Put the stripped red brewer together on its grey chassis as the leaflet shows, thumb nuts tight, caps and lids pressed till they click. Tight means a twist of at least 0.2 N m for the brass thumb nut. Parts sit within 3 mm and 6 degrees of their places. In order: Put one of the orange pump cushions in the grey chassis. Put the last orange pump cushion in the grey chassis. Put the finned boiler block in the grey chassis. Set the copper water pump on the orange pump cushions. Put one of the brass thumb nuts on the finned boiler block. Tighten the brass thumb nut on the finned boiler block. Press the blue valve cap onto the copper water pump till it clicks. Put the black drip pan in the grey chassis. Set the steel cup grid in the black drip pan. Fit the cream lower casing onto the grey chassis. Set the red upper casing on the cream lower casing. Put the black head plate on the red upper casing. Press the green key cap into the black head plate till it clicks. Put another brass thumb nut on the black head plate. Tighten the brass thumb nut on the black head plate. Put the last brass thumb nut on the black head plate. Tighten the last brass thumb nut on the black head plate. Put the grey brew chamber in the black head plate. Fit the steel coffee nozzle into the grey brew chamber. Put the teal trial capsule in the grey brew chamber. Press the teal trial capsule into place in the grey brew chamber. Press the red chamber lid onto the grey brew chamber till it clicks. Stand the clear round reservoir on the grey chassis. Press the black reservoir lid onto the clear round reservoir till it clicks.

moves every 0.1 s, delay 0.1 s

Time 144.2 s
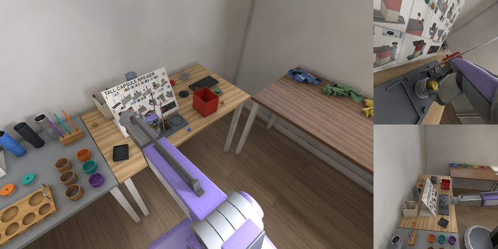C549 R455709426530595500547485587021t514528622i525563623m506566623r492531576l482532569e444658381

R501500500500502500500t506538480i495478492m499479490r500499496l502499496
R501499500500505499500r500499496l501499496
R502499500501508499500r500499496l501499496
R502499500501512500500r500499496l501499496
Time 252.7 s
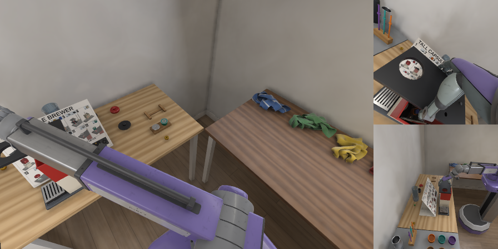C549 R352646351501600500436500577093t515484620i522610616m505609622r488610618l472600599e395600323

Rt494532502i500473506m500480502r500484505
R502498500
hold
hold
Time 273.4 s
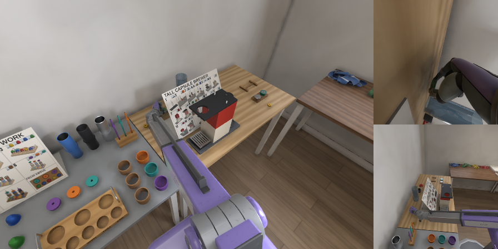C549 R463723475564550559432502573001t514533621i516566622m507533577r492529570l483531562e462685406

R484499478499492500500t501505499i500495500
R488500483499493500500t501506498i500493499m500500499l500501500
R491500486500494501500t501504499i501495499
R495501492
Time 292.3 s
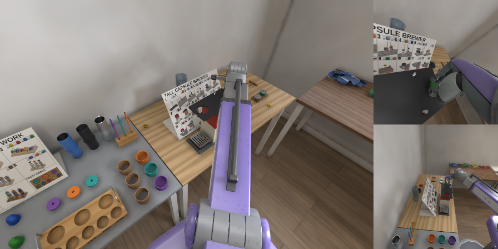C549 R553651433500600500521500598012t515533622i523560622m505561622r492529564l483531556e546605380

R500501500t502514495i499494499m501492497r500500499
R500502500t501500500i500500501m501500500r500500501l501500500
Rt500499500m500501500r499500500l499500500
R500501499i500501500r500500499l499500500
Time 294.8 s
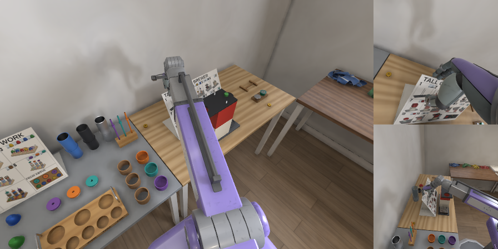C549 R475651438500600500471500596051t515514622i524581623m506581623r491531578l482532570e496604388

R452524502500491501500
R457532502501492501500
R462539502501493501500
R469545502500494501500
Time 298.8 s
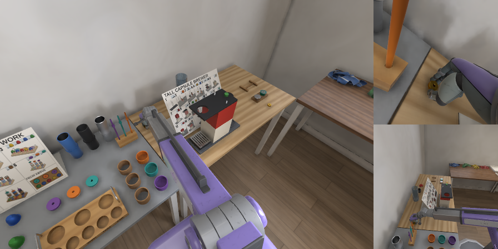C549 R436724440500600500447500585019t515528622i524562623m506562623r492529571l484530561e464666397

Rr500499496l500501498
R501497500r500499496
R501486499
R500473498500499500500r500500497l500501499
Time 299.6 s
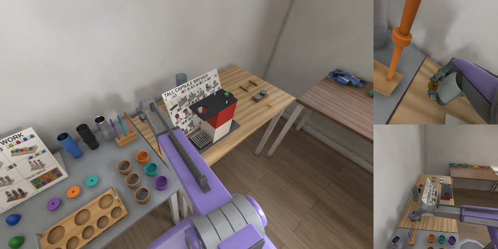C549 R435705439500600500446500584019t515528622i524562623m506562623r492528565l483531557e464653396

R493444491500497500500t502523491i498489497m500489495r500501498
R492443490500497501500t502525490i498488497m500488495
R490444489500497501500
R489445488500497500500
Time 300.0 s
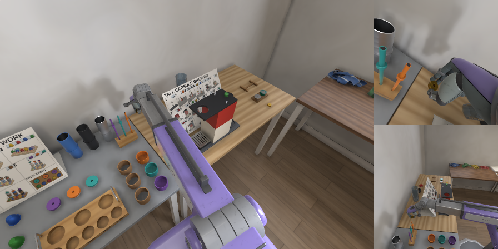C549 R430679435500600500442500582018t515528622i524561623m506562623r492529564l483531557e462628392

R487446486500496500500
R484449483499495500500
R478456475499493500500
R472465469500491500500t502523491
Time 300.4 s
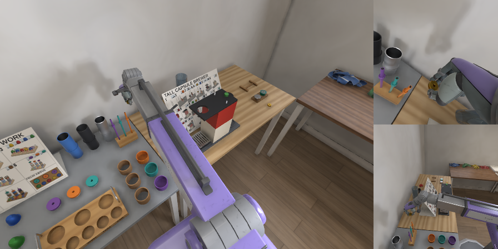C549 R424660429500600500438500578018t515528622i524561623m506562623r492529564l483531557e458613389

R466476463500489500500
R464484461500488500500
R462488460499488501500
R462490460499489501500
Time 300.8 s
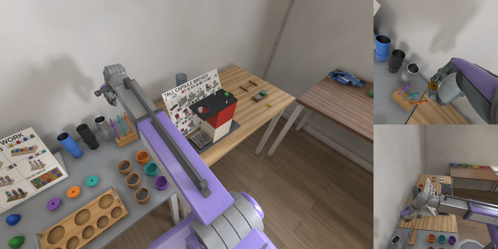C549 R408650411500600500424500566018t515528622i524561623m506562623r492529564l483531557e446603376

R462491459499488501500
R462491459500488500500t502520493i498491498m500491496
R462490460500488500500t502522492i498490497m500490495
R462490460499488501500t502520493i498491498m500491496
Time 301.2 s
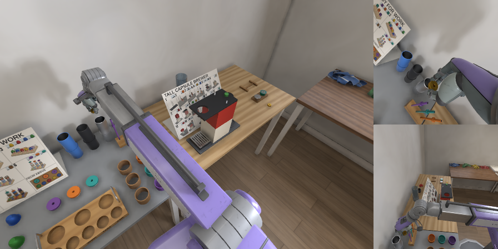C549 R390646394501600501414500552019t515528622i524562623m506562623r492529564l483531557e434600365

R466491463499490501500t502523491i498488497m499489495
R472493469500491501500t503524491i498487497m499488495
R484495482t502521492i498489497m500490495
R496497494499498500500t503523491i498488497m500489495
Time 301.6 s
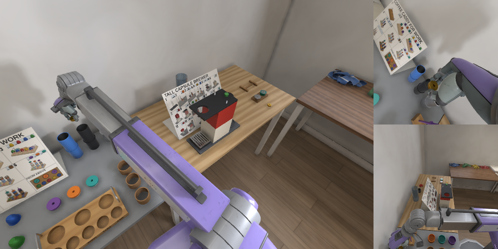C549 R379644382500600501409500541018t515528622i524561623m506561623r492529564l483531557e426598359

Rt502521492i498490497m500491496
Rt502518494i499492498m500492497
R501499500500500501500
hold
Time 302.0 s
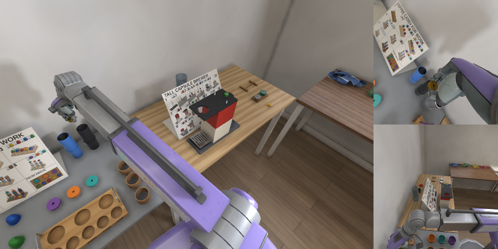C549 R378643381500600500408501540018t515528622i524561623m507561623r492529564l483531557e424598358

R502499500 B500499500
B499495500
B498489500
B497483500
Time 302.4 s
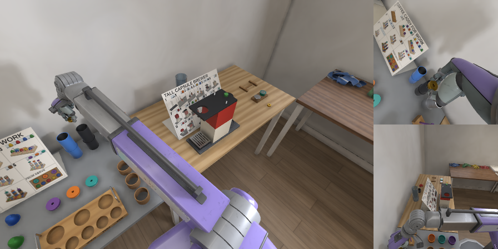C549 R379643382500600500408500540018t515528622i524561623m507562623r492529564l483531557e425598358

B495477500
B494471500
B493465500
B493460500
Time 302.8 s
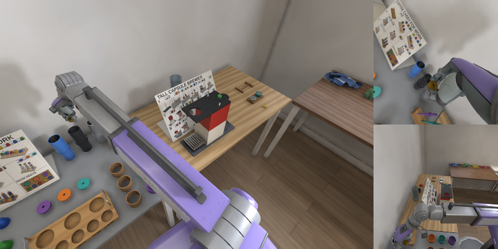C549 R379643382500600500408500540018t515528622i524561623m507562623r492529564l483531557e425598358

B492455500
B491451500
B489446500
B488443500
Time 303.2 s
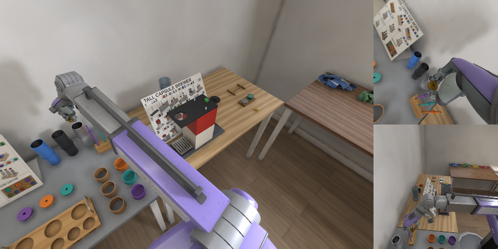C549 R379643382500600500408500540018t515528622i524561623m507562623r492529564l483531557e425598358

B488439500
Rt503518494 B488435500
B487433500
B487430500
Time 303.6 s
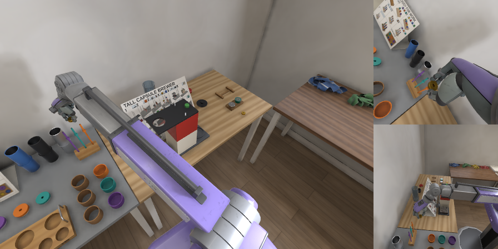C549 R378643382500600500408500540018t516528622i524561623m507562623r492529564l483531557e421598357

B486428500
B486427500
B486426500
B486427500
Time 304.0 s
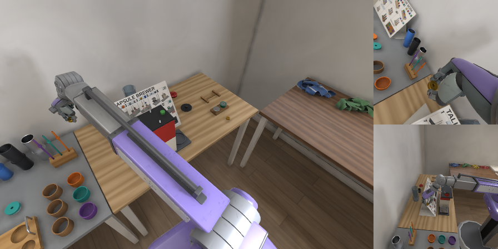C549 R378643382500600500408500540018t516528622i524561623m507561623r492529564l483531557e424598358

B485426500
B486427500
B486427500
B487430500
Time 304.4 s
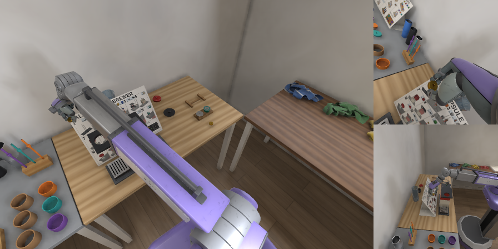C549 R378643381500600500408500540018t516528622i524561623m507561623r492529564l483531557e421598357

B487432500
B487434500
B488437500
B489442500
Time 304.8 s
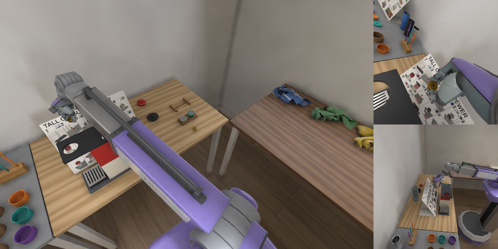C549 R378643381500600500408500540018t516528622i524561623m507561623r492529564l483531557e424598358

B489446500
B490449500
B491453500
B492459500
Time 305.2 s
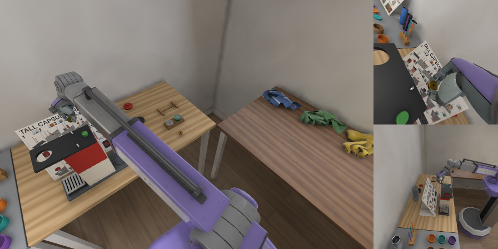C549 R378643381500600500408500540018t516528622i524561623m507561623r492529564l483531557e422598357

B493464500
B494470500
B495475500
B496481500
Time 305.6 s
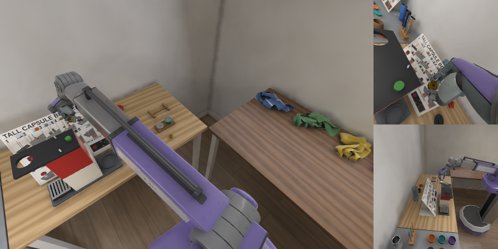C549 R378643381500600500408500540018t516528622i524561623m507561623r492529564l483531557e424598358

B498487500
B499493500
hold
hold
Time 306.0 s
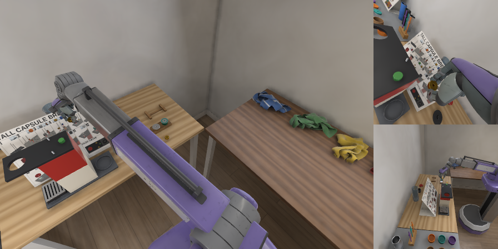C549 R378643381500600500408500540018t516528622i524561623m507561623r492529564l483531557e424598358

hold
hold
hold
R491493489500497500500
R479489477500493500500
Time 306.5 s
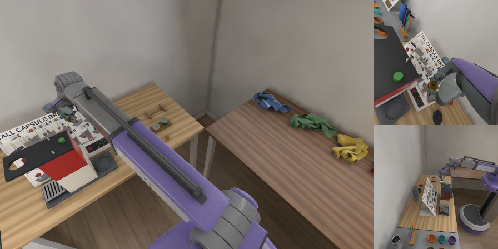C549 R378643381500600500408500540018t516528622i524561623m507561623r492529564l483531557e424598358

R470488469500491500500
R468490466500490500500
R470494467500491500500
R474500472500492501500t503520493i498491498
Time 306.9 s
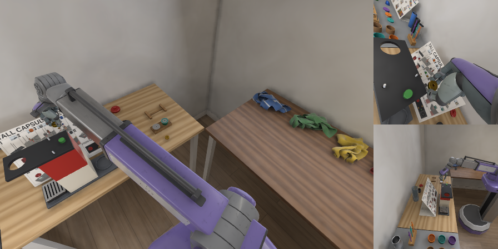C549 R366639370501600500404500529018t516528622i524561623m507561623r492529564l483531557e414594351

R484509482500495501500t503522492i498490497m499491496
R494515492t502520493i498491498m499492497
R500511498499499500500t502518494
Rt501518494
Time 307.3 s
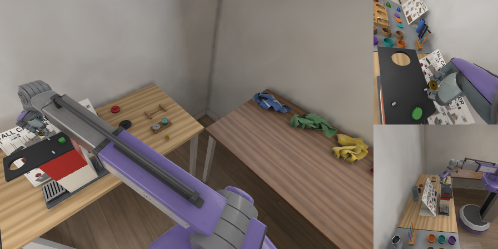C549 R358644362500600500402500521018t517529622i524562623m506562623r492529564l483531557e408598346

hold
hold
hold
hold
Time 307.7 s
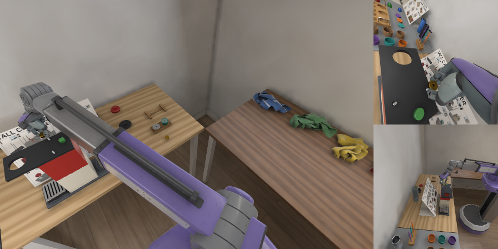C549 R359644362501600500402501521018t517528622i524562623m506561623r492529564l483531557e408598347

R502499500
hold
R502498500
R502498500
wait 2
R502502501
R502505502500500501500
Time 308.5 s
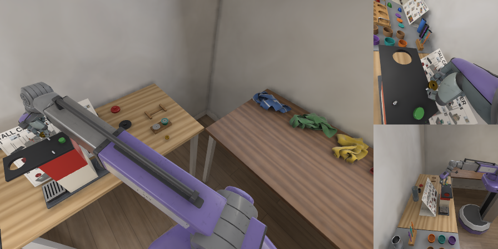C549 R359645362501600500402501521018t517528622i524562623m506561623r492529564l483531557e408599347

R502505501
R502503500
R502502500
R501502500
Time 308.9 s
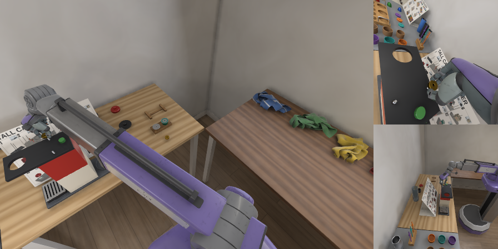C549 R359647362500600500402500521018t517528622i524562623m506561623r492529564l483531557e408600347

R501503500t500518494
R502503500
R502501500
hold
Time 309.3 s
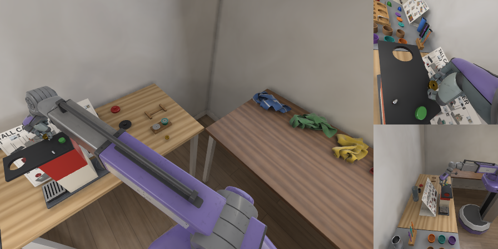C549 R359648362500600500402500521018t515528622i524562623m506562623r492529564l483531557e408602347

hold
R502501500
R502503500
R502504500
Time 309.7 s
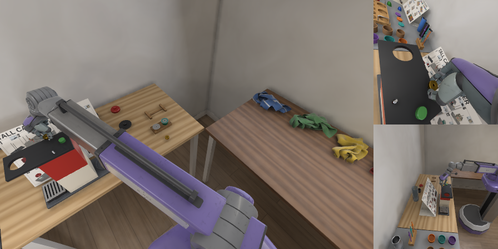C549 R359649362500600500402500521018t515528622i524562623m506562623r492529564l483531557e408602347

R501503500
Rt502519493m500491496
R502499500t502521492i498489497m500490495
R502499500t502519493i498490497m500491496
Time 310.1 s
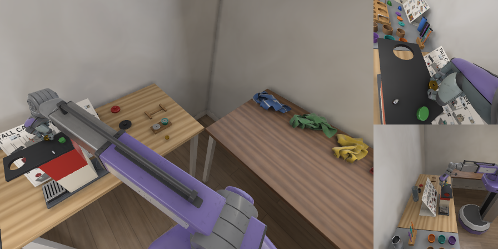C549 R359651362500600500402500521018t516528622i524562623m506562623r492529564l483531557e408604347

hold
R502499500500503500500t501517494i498490498m499492497
R503499499500515500500
R503499498500529500500
R503500498500543500500t501518494i497489497m500490496
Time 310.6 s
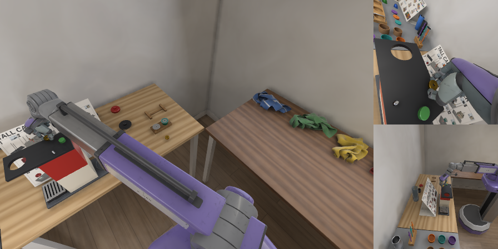C549 R359651362500600500406500535018t515529621i524562623m506563623r492529564l483531557e408604342

R503500498500551500500t503520493i497488497m500488495
R502499498500555499500t503522492i497486496m500487494
R502499499500556499500t503522491i498484496m499486494
R501500499500556499500
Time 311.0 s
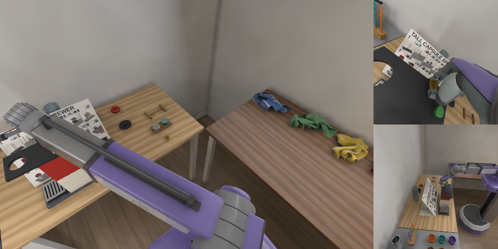C549 R359651362499600499446501584018t515530621i524563623m506563623r492529564l483531557e401604331

R501500498500556499500
R501499499500556499500
R501499499500552499500
R501499498500533499500
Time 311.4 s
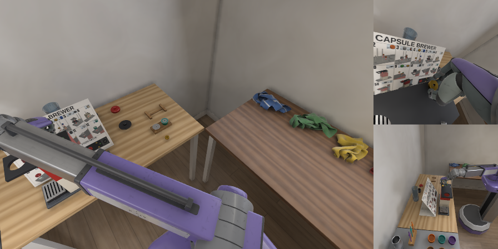C549 R359651362498600500534501594017t515529622i525561623m505562623r492529564l483531557e376603327

R501499498500513499500t504523491i497488497m500488495
hold
hold
R500500498499500498500t502511497i499494499m500494498
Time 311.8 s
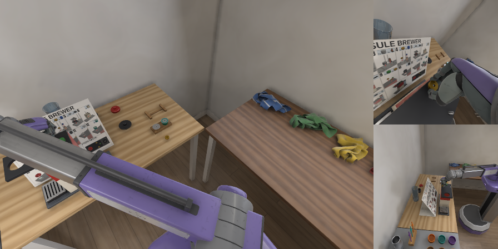C549 R359651362499600501552500586018t515529622i524561623m505562623r492529564l483531557e373603328

R500500498499499497500t499500500i501500500m499500500r501500500
R500499499499499498500t500499500m500501500r500500499
R500500499499497498500i499500500r499500500
R500500499498486494500t500499500i499500500m500500499r499500500
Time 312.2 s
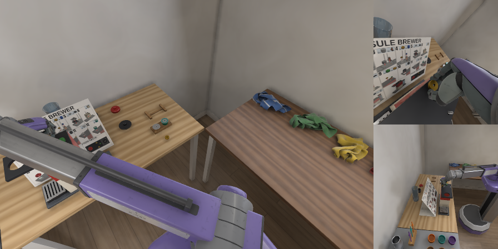C549 R359651362502600500551499586021t514527622i526563623m505564623r493529564l483531557e371603328

R499500498498473491500t500499500i499501500m500500499
R500500498500461491500t500495500i500504500m500505500
R501499498501453492500t500497500i499507500m501506500r500501506l499501504
R502499498502449494500t500499500i499506499m501505500r499501507l500500508
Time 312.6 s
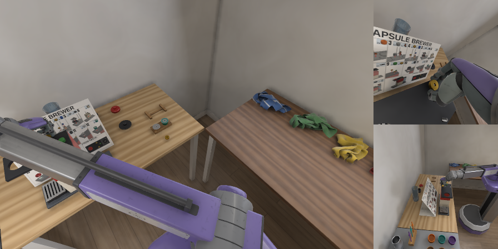C549 R359651362513599501518497598025t514526622i525566623m505566623r492529565l483531557e375604325

R502499498503448496500t500502500i499502499m501501500r499501504l500500510
R503499498503449497500i500499499r499501507l500501505
R504499498504449498500l499501504
R504499499504449499500r500501503l500501502
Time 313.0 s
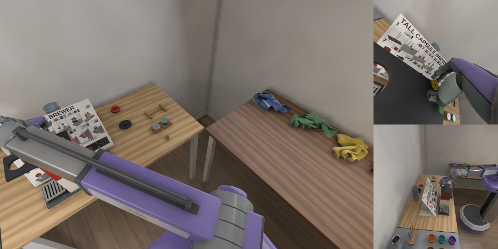C549 R359651362515597517437496578029t515526622i524570623m506570623r491530575l482532566e398606325

R505498500503449500500r500501502l500500504
R505498501503447501500
R505499501502448502500r500500501l500500503
R504499502502448502500
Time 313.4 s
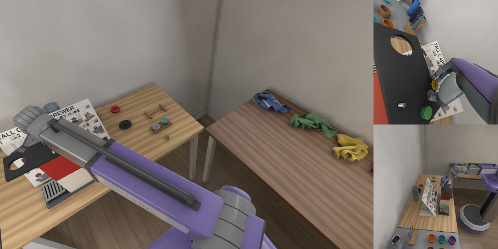C549 R359651362498596528401495513029t515526622i524569623m506570623r491532578l482532569e412607338

R504498502502449502500
R504499503501448502500
R503499503500447502500
R502499504500448503500
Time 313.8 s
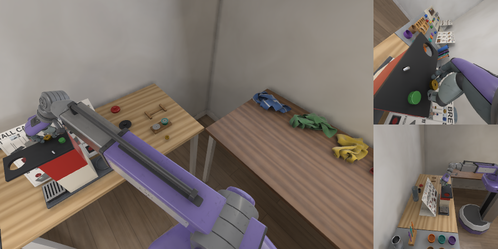C549 R360651362480595524414494449029t515526622i524569623m506570623r491531578l482532570e413607353

R502499504500448503500
R502499504499448502500
R502498504499452501500
R501498503499469500500
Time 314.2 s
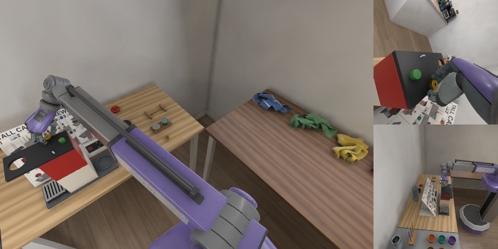C549 R360651362465594503473493404029t515526622i524569623m506570623r491531578l482532570e401607373

R501498501499488500500
hold
hold
R502499500t500501500m500498500
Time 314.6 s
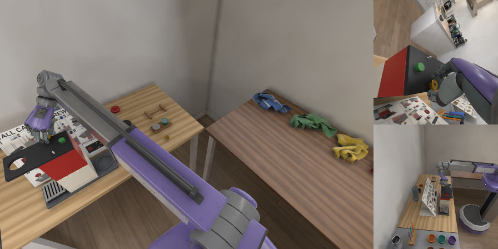C549 R359651362465593492501492400028t515526622i524569623m506570623r491531578l482532570e393607379

R502499500500501499500t500505500i500497500m500495500
Rm500495500
R502499500500503500500t500504500i500497500m500497500
R502499499500514501500t500499500i500497500m500500499
R502499498500527500500t501500500i500499500m500498499
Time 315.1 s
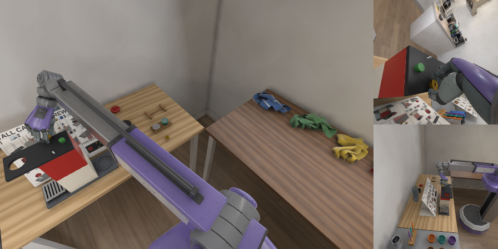C549 R360651363466594493498492400022t515529622i524567623m506567624r491531578l482532570e394607378

R502499497500539500500t501505499m500495499r500500499l501500500
R501498497500547501500t501510497i499497499m500492498r500499496l501500497
R501498496500551501500t501513496i499495499m499492497l502499496
R501498496500552501500r500499496l502499496
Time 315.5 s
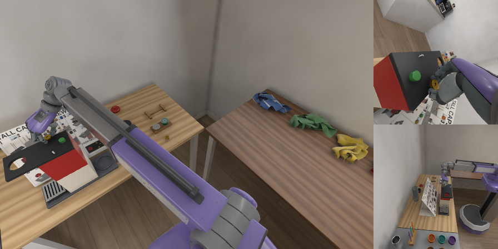C549 R360651362468594514441492420020t515531622i524566623m507566623r491531576l482532568e411608362

R500498496501552501500i499495499m499492497r500499496l502500496
R500498497501552501500r500499496l501499496
R499498497501552501500r500499496l501499496
R498498498501552501500t502510497r500499496l501499496
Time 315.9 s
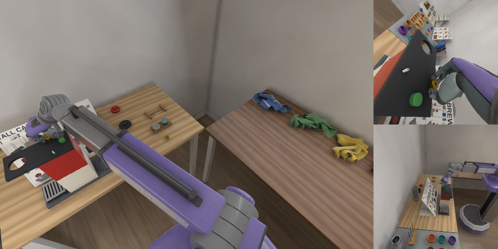C549 R360652362487594531402492483019t514532621i524566623m506566623r492530572l484530563e414608339

R498498498501552500500i499494499r500499496
R497498499501552500500r500499496
R497498500501553500500r500499496l500501499
R498498501502552500500
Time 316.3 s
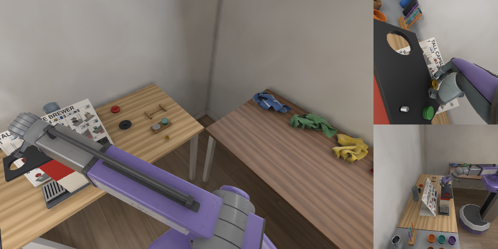C549 R359651362510594532413493548019t515531622i524566623m506566623r492529569l484530559e404608326

R498498502501553499500i499495499r500500496l500501499
R498498503501553499500
R499498503501552499500
R499498503500549499500
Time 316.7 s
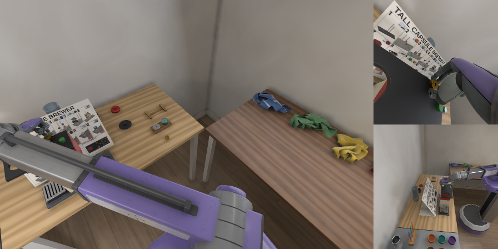C549 R359651362529594517470492595020t515531622i524566623m506565623r492528566l483531557e380607321

R500498502500532498500
hold
R502498499500502499500t501512496i500497499m501494498r500501497
hold
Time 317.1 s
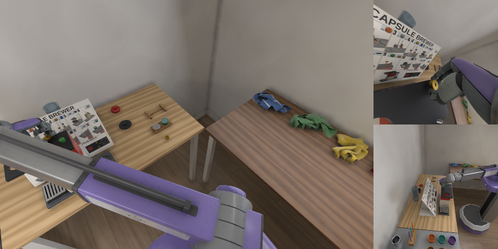C549 R359651362534594502516492598020t514530622i524566623m506565623r492529565l483531557e365607325

R501498500t501509497m500495498r500500498
Rt500503499i499499500m499498499r500499500
R501498500500497500500t500499500i499500500m499500500r500500501
R502498499500486500500i500501500
R502498498500473500500t500499500i500501500m500501500
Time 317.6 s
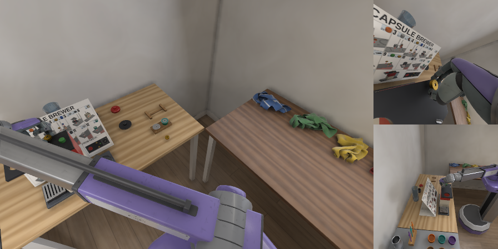C549 R359651362535594503512492599022t514528622i523566623m506566623r492528565l483531557e367607324

R503498497500461500500i500502500m500501500
R504499497501453501500t500498500i500502500m500503499
R505499497501449501500
R505499497500448501500t500498500i500500501m500502500r500500502l500500502
